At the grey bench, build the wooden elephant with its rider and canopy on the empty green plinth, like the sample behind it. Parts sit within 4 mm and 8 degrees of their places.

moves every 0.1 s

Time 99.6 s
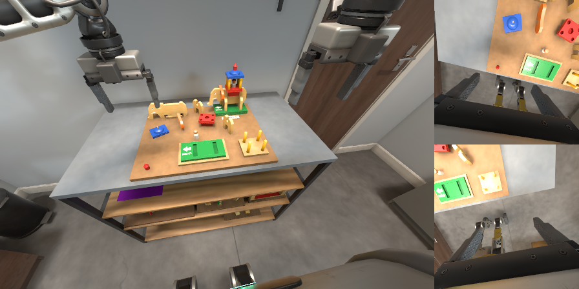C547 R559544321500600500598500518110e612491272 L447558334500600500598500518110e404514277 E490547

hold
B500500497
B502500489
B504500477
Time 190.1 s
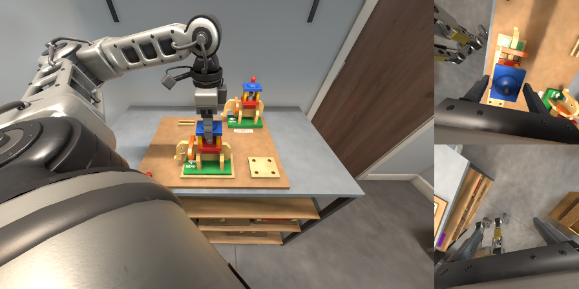C545 R612545238500600500572500431110e603492166 L498569331500600500500500600072e427529332 E544545

hold
L499493500
L499480500
L491474498500502500500
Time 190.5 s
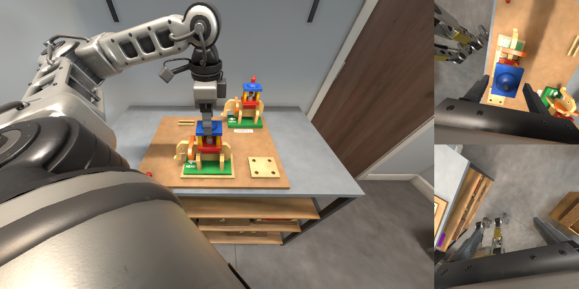C545 R612545238500600500572500431110e603492166 L498565331500600500500500600072e428528332 E544545

L472480494500503500500
L456495491500505500500
L450511490499505500500
L451523490499506501466
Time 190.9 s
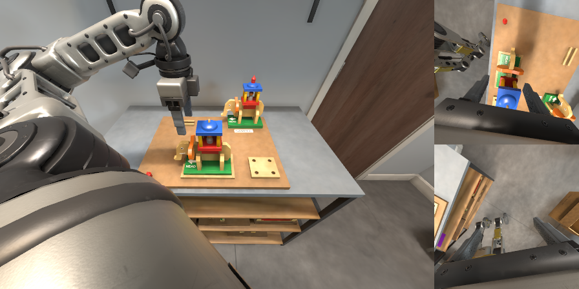C545 R612545238500600500572500431110e603492166 L480564327501600500507500600072e414531322 E544545

L453529490500506501500
L455531490500506500500e462517443
L456533490500506500500e468512439
L458536491500506500500e472503435
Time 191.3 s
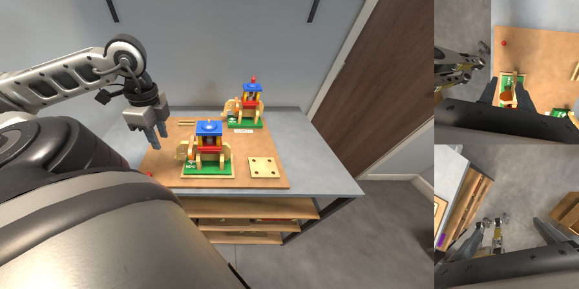C545 R612545238500600500572500431110e603492166 L461578323500600500516500599038e398538298 E544545

L459538491500506501500e480498438
L463539492500506501500e487501445
L468540494500505500500
L476538496500504500500
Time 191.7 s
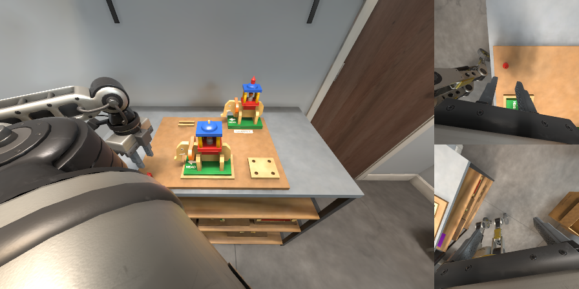C545 R612546238500600500572500431110e603492166 L446595320500600500524500597038e392538274 E544545

L485531497500503500500
L493520498501502500500
L498510499
hold
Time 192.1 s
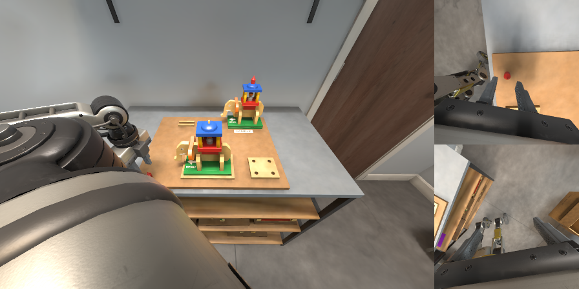C545 R612546238500600500572500431110e603492166 L443603319500600500526500597038e391537270 E544545

hold
L500499501
L500506501e500505501
L501520501e500505505
L501528501e501504509
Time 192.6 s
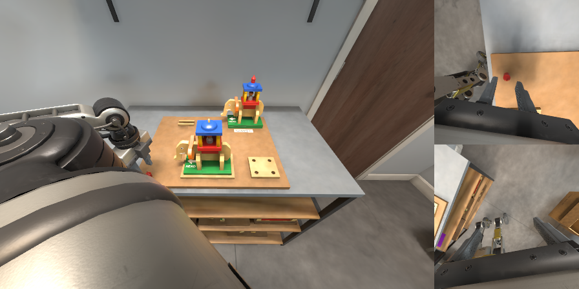C545 R612545238500600500572500431110e603492166 L443604320500600500526500597038e391537271 E544545

L501525500e501501509
L500517500e502503507
L500508500
hold
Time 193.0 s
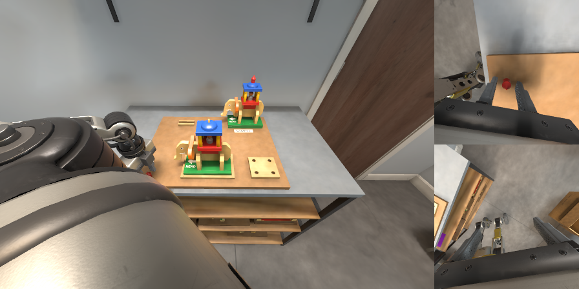C545 R612545238500600500572500431110e603492166 L443613320500600500526500597038e392538274 E544545

hold
L500500500500500500462
hold
hold
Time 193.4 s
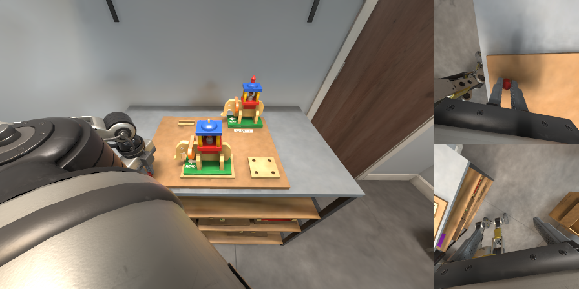C545 R612545238500600500572500431110e603492166 L443613320500600500526500597017e392538273 E544545

hold
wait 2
L502487500
L505473501
L513462502e501501506
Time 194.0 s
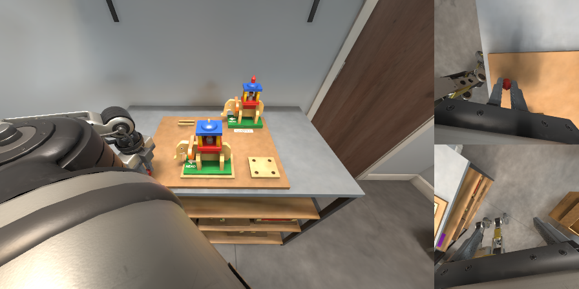C545 R612545238500600500572500431110e603492166 L444608320500600501526499597017e391537273 E544545

L520457504e503503518
L526456506e504504529
L529457506e508503539
L532459506
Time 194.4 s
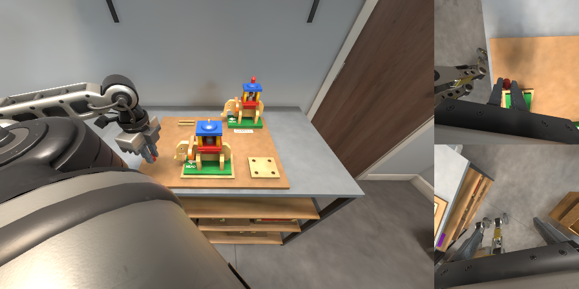C545 R612545238500600500572500431110e603492166 L454590322500600501526499597017e393539284 E544545

L534460507
L535461508
L536462508
L537463508
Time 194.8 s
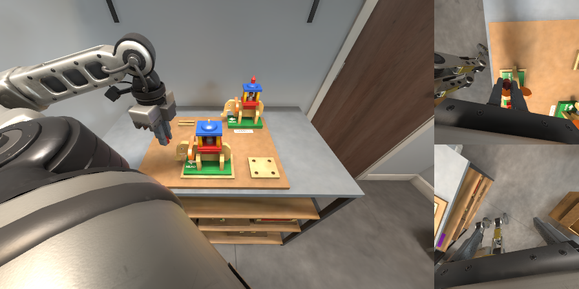C545 R612545238500600500572500431110e603492166 L467575325500600500526500597017e401536305 E544545

L538464508
L540466508
L541469508
L541475509
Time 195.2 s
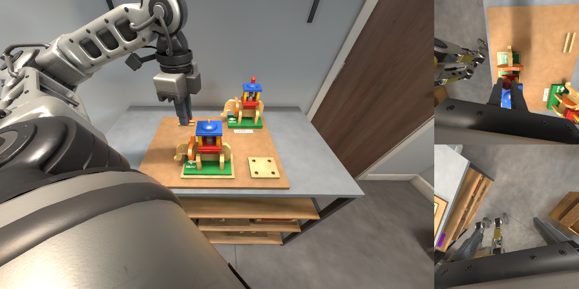C545 R612545238500600500572500431110e603492166 L485559328500600500526500597017e418530325 E544545

L538483508
L528497506
L516509503
L507510502
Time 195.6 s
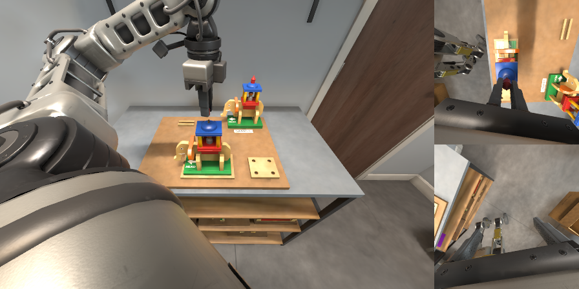C545 R612545238500600500572500431110e603492166 L497555331500600500526500597017e430527333 E544545

hold
hold
hold
hold
L500502500
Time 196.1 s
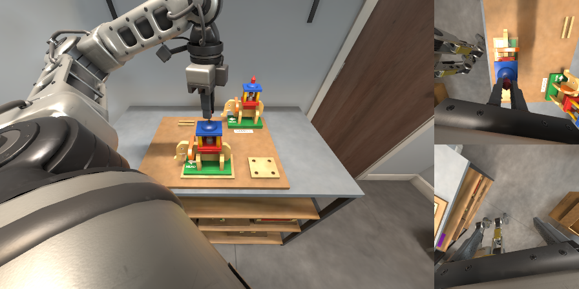C545 R612545238500600500572500431110e603492166 L498557331500600500526500597017e430527333 E544545

L500504500
L500505500
L500506499
L500506499
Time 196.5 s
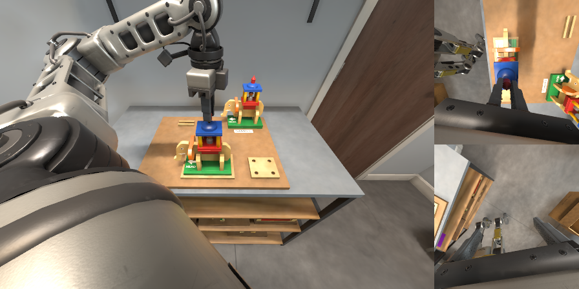C545 R612545238500600500572500431110e603492166 L498560331500600500526500597017e430527333 E544545

L500506500
L500506501
L500505500
L500504500
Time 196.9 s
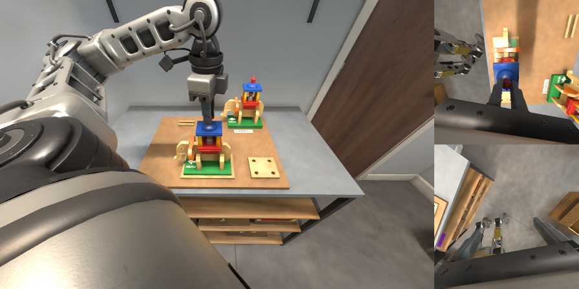C545 R612545238500600500572500431110e603492166 L498562331500600500526500597017e429528333 E544545

L500503500500500501500
hold
hold
L499501500
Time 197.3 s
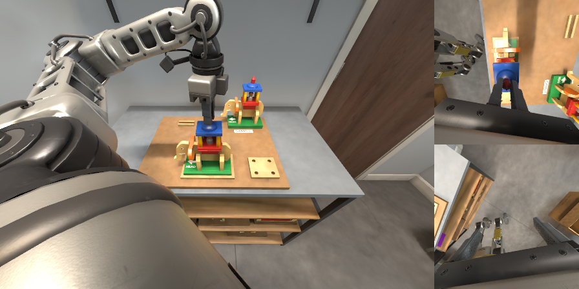C545 R612545238500600500572500431110e603492166 L498562331499600500526500597017e429528333 E544545

hold
L500501500499500500517
L500501500
L500500500500500500500
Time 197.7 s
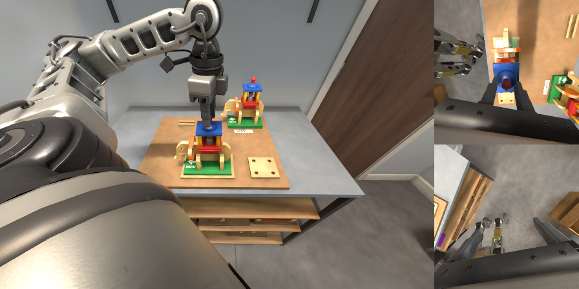C545 R612545238500600500572500431110e603492166 L498562331500600500526501597034e429528333 E544545

hold
L500493500
L500480500
L495472508500500500540
